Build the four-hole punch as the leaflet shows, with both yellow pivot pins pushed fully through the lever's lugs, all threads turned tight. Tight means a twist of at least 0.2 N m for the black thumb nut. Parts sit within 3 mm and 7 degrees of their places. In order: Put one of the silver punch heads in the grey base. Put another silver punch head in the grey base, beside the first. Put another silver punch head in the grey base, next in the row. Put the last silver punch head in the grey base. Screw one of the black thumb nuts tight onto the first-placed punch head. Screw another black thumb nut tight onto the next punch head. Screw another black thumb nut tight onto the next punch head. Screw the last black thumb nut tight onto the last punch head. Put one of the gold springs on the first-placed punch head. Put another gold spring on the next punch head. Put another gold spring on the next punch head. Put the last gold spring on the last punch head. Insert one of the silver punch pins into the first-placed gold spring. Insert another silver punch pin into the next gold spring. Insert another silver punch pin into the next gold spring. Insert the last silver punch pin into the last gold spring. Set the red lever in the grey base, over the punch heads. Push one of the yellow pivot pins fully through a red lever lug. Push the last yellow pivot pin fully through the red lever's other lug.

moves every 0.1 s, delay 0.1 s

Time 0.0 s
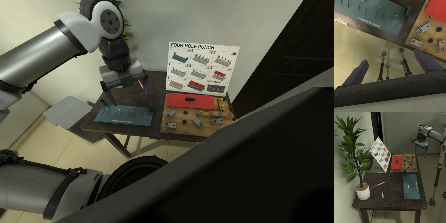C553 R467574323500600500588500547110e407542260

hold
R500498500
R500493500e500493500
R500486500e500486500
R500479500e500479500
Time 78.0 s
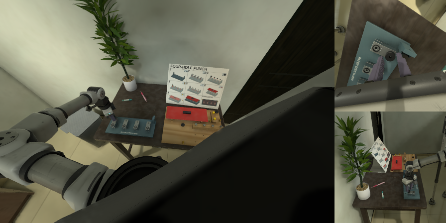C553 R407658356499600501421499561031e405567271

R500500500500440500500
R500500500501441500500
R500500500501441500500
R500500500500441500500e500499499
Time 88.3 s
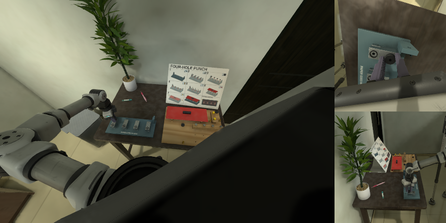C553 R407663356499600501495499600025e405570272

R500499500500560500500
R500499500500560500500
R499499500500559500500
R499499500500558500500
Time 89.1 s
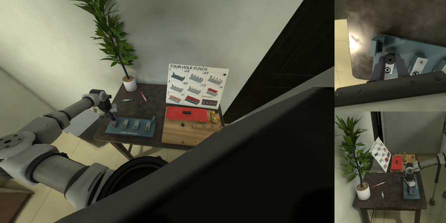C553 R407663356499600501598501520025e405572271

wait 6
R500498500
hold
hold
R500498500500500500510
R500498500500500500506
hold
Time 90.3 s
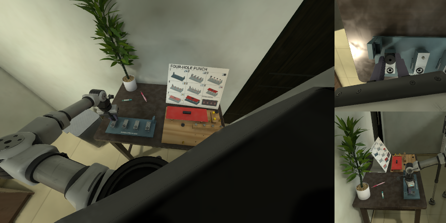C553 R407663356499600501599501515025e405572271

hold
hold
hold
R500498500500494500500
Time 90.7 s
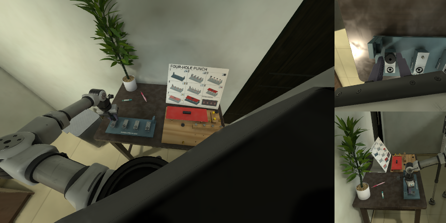C553 R407666356499600501599501515031e404576271

R500490500500480500500
R500485500500465500500
R500490499500452500500
R500497499500444500500
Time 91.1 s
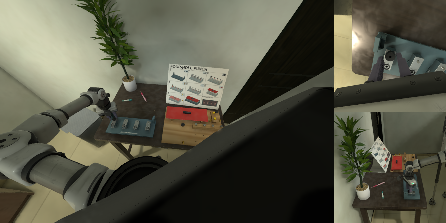C553 R407658356499600501577500563031e405569271

R500501500500441500500
R500500500500441500500
R500500500500441500500
R500500500501441500500
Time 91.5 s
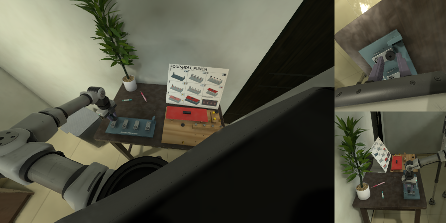C553 R407658356499600501516500599031e405567271

R500500500501441500500
R500500500500441499500
R500500500500441499500
R500500500500441500500
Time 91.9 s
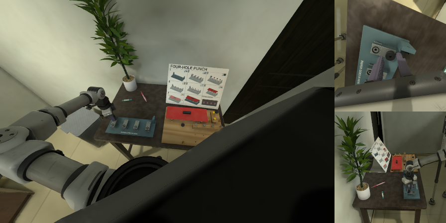C553 R407658356499600501438499578031e405565272

R500500500500441500500
R500500500500440500500
R500500500501440500500
R501500500501441500500
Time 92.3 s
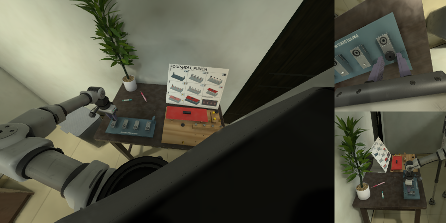C553 R407658356499600501400499506031e406563273

R500500499500441500500
R500500500500441499500
R500500501500441499500
R500500500500441500500
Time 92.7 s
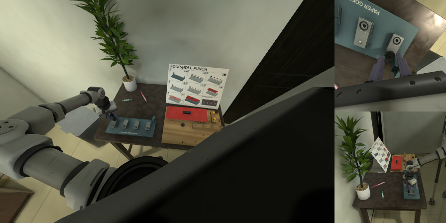C553 R407658356499600501435500424031e407560274

R500500500500441500500
R500503500500444500500
R500511499500451500500
R500514500500463500486
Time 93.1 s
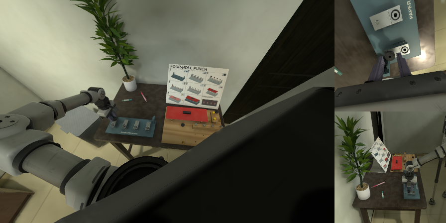C553 R407660356499600501497501400031e408558276

R500510500500480500500
R500503501500493500500
hold
hold
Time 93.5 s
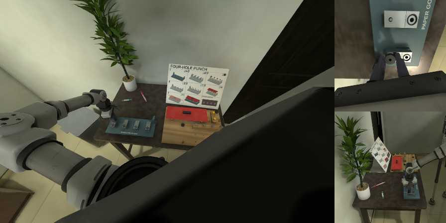C553 R407662356499600501515501401025e408558277

hold
R500500499500506500500
R500500499500521500490
R500500499500537500500
R500500500500551500500
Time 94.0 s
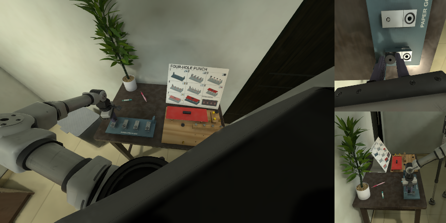C553 R407662356499600501488501401025e408559277

R500500500500558500500
R500500500500562501500
R500500500500562501500
R500500500500562500500
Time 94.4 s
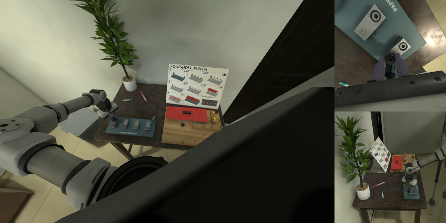C553 R407662356499600501418500442025e407563275

R500499500500562500500
R500499500500562501500
R500499500500562501500
R500499500500562501500
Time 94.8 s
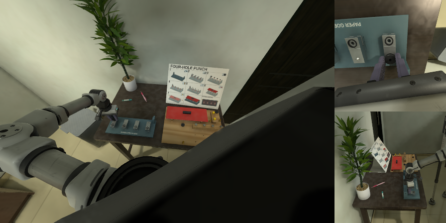C553 R407662356499600501403499525025e406566273

R500499500500562501500
R500499500500562501500
R500499500500560501500
R500499500500556501500
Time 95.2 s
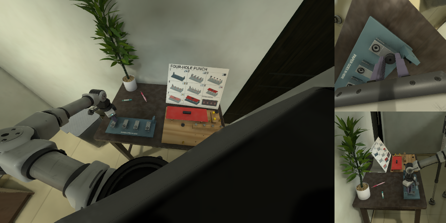C553 R407662356499600501456499590025e405568273

R500499500500548501500
R500499500500535500500
R500499500500526500500
R500499500500522500500
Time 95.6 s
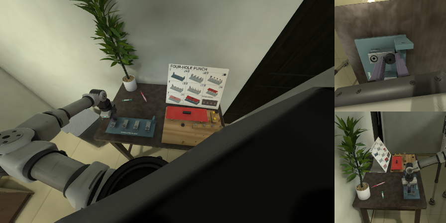C553 R407662356499600501504499600025e405569272

R500499500500521500500
R500499500500521500500
R500499500500519500500
R500499500500513500500
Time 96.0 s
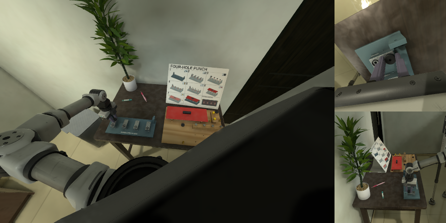C553 R407662356499600501535500594025e405570272

R500499500500507500500
R500499500500504500500
R500499500500504500500
R500499500500504500500
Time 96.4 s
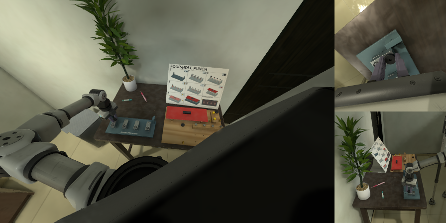C553 R407662356499600501543500590024e405570272

R500499500500504500500
hold
hold
R500500500500508500500
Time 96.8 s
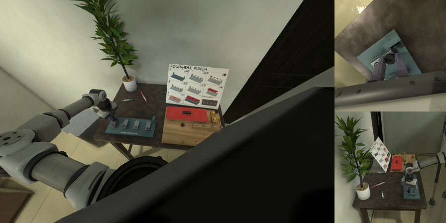C553 R407662356499600501546500589024e405570272

R500500500500516500500
R500500500500521500500
R500500499500522500500
R500500499500522500500
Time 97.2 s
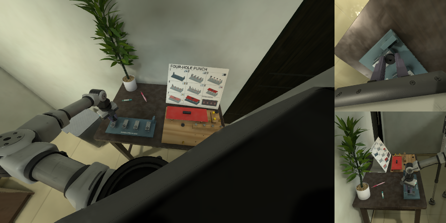C553 R407662357499600501566500575024e405571272

R500500499500521500500
R500500499500515500500
R500500500500509500500
R500500500500506500500
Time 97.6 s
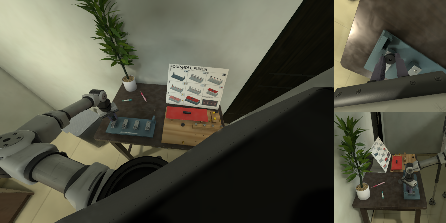C553 R407662356499600501579500561024e405571271

R500500500500506500500
R500500499500506501500
R500500499500506501500
hold
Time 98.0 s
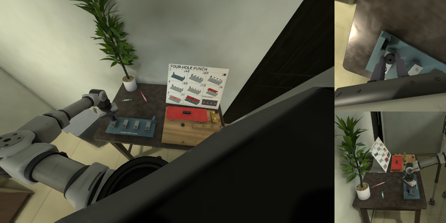C553 R407662356499600501583500556024e405571271

hold
R500500500500502500510
R500500500500501500507
hold
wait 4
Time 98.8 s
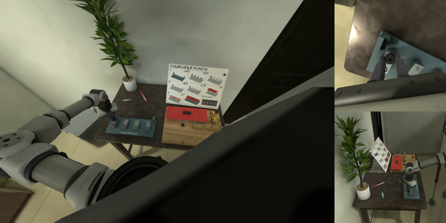C553 R407662356499600501584500555024e405571271

hold
hold
hold
R500498500
R500491500
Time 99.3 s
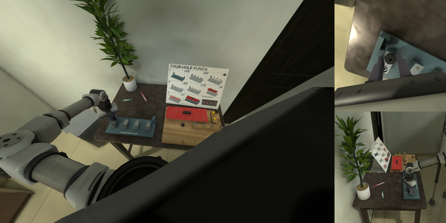C553 R407662356499600501584501554031e405571271

R504483499500498500500
R520478499500489500500
R539478498499478500503
R552483497499470500500
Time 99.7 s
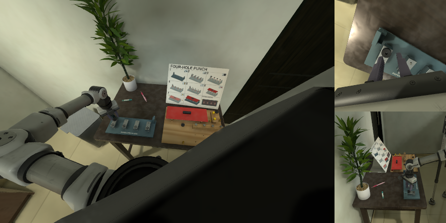C553 R417654356498600501571501570031e405565271

R557490497500467500500
R559496497500466499500
R558498497500466499500
R558500496499466499500
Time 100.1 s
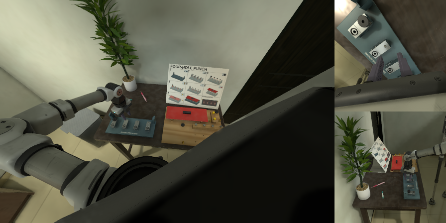C553 R441652355499600501531500595034e408560276

R559500496499466500500
R559500497500465500500
R559500497500465500503
R558500497500465499500
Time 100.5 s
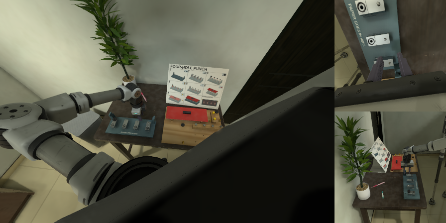C553 R462652354499600500490500599034e413558287

R558500497500466499500
R559500497500466500500
R559500497500466500500
R559500497500465500500
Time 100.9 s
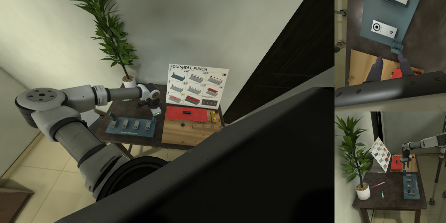C553 R489652353499600500440500580037e421558301

R558500497500465500500
R558501497500466500500
R558503498500466500503
R557506498500466500500
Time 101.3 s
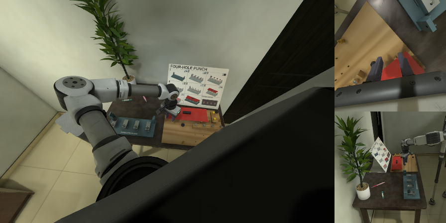C553 R510653352500600500413500549037e435560316

R553510497501469500500
R538513497501477500500
R522514499500487500500
R508509500500494500500
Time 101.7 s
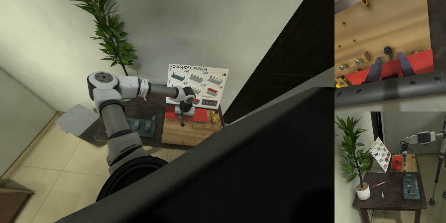C553 R527658351499600500401499517040e447564325

R502504500
R500500500
hold
R500501500
R500507500
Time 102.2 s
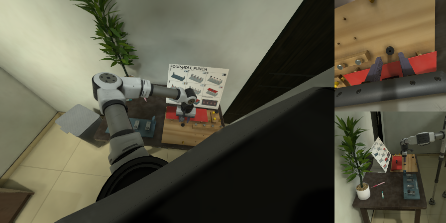C553 R527662350499600500401499516040e447569325

R500514500501500500500
R500521500
R500525500
R500523500
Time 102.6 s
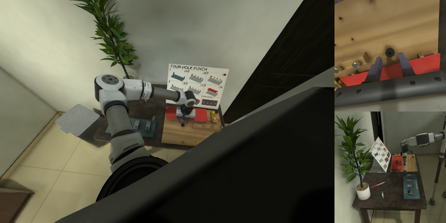C553 R527666351499600501401499516040e449569326

R500518500
R500510501
hold
hold
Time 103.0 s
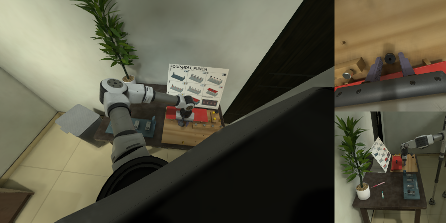C553 R527671351499600501401499516040e450572327

R500500499500500500477
hold
R500500500
hold
hold
